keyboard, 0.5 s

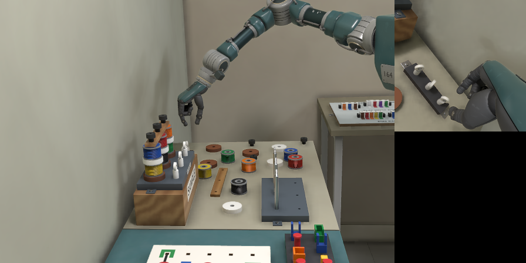R -50 489 1693, 0 100 0, -97 0 -24, 14, tips 15 27 124, 15 67 125, 6 44 75, -10 40 66, -21 39 60. Base. Camera 620, -2 30 95, 100 6 0

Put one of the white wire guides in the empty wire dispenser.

> a21 f43 w2 e1
